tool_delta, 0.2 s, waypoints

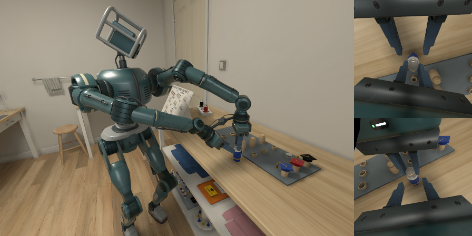R 231 404 665, 78 61 12, 13 2 -99, 48. L 275 398 671, -1 100 0, 12 0 99, 26. Base. Camera 484, -2 34 94, 100 5 0

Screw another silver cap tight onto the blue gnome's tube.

R501500501500500500500 L500500494500501500490 B500500500
